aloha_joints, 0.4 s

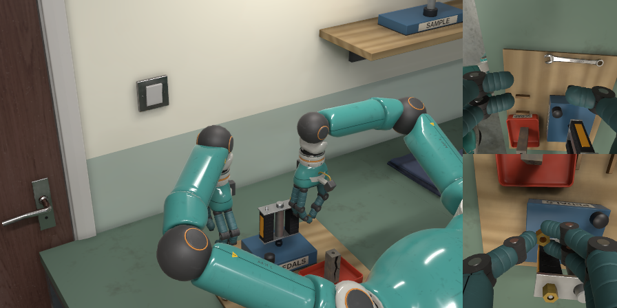R joints 133 52 -72 106 115 -97 2, 417 -38 1031, -1 0 -100, 11 99 0, 4, tips 0 -11 145, 12 9 146, -12 11 147. L joints 153 82 -99 107 -57 98 40, 438 233 1082, 0 1 -100, 97 -26 0, 46, tips 0 32 129, 12 -31 131, -12 -31 131. Torso joints 385. Base. Camera -500 986 1962, 67 -57 -49, -65 -76 -1
[2.675, 1.436, -1.722, 1.870, -0.999, 1.703, 0.695, 0.36, 0.000, 0.032, 0.129, 0.012, -0.031, 0.131, -0.012, -0.031, 0.131, 2.315, 0.912, -1.250, 1.845, 2.006, -1.687, 0.035, 0.03, 0.000, -0.011, 0.145, 0.012, 0.009, 0.146, -0.012, 0.011, 0.147, 0.385, 0.000, 0.000, 0.000]

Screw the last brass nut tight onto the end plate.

[2.675, 1.436, -1.723, 1.870, -0.999, 1.703, 0.695, 0.37, 0.000, 0.032, 0.130, 0.012, -0.031, 0.131, -0.012, -0.031, 0.131, 2.341, 0.808, -1.140, 1.636, 2.002, -1.849, -0.645, 0.00, 0.000, -0.005, 0.143, 0.012, 0.005, 0.145, -0.012, 0.006, 0.145, 0.385, 0.000, 0.000, 0.000]
